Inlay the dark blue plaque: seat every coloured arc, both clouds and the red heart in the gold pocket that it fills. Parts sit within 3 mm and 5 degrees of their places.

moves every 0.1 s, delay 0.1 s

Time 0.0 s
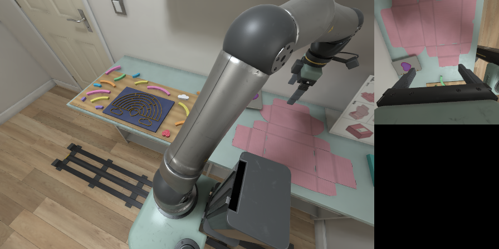C555 R600602359500600500460500408110e526530309 E433555

hold
B501500498
B503500493
B505500487
B508500480
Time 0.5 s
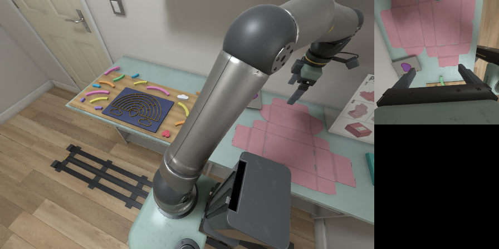C555 R600602359500600500460500408110e526530309 E433555

B511500473
B514501467
B517501461
B520501455
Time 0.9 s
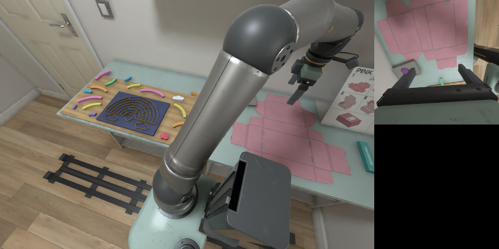C555 R600602359500600500460500408110e526530309 E433555

B522503450
B525505444
B528506440
B531507436
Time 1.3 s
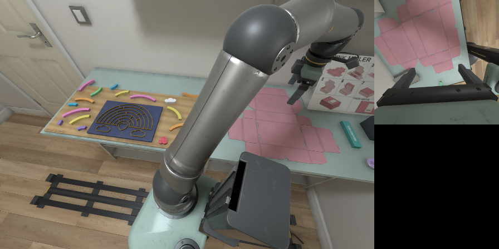C555 R600602359500600500460500408110e526530309 E433555

B533510431
B535513428
B536515425
B537519423
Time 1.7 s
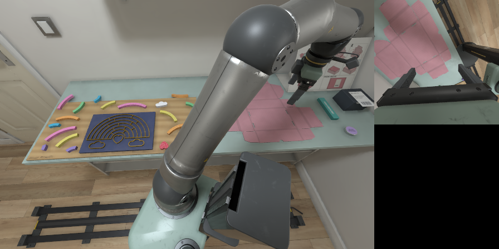C555 R600602359500600500460500408110e527530310 E433555

B537522421
B538524419
B537527418
B534530418
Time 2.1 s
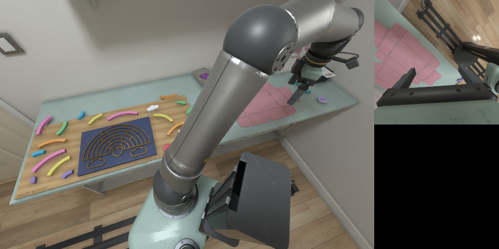C555 R600602359500600500460500408110e527530310 E433555

B532531418
B530533419
B527534420
B524534422
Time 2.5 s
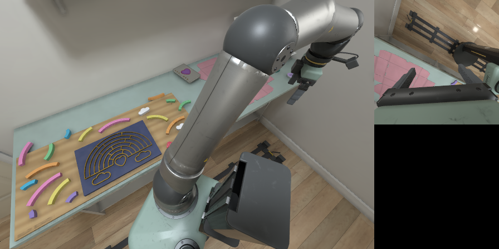C555 R600602359500600500460500408110e527530311 E433555

B520534425
B518534427
B515532431
B511530434
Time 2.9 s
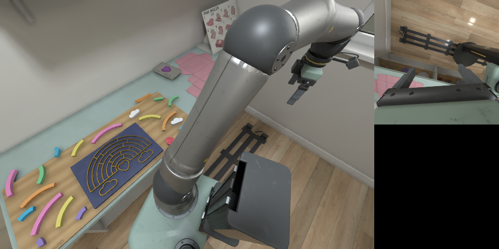C555 R600602359500600500460500408110e526530311 E433555

B509528439
B507525443
B505523449
B504520454
